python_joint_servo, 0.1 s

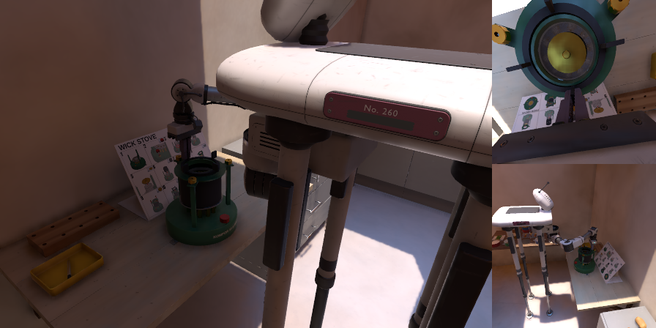R joints 76 100 -79 114 -77 95 -140, 659 -133 258, 1 0 -100, 1 100 0, 5. Torso joints 688. Base. Camera -98 585 725, 52 -74 -44, -81 -59 3
arm.servo_j([1.323, 1.747, -1.384, 1.985, -1.338, 1.664, -2.441])
arm.gripper.move(0.005)
torso.move(0.688)
base.move(0.000, 0.000, 0.000)

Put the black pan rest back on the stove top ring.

arm.servo_j([1.320, 1.743, -1.393, 1.987, -1.342, 1.663, -2.439])
arm.gripper.move(0.000)
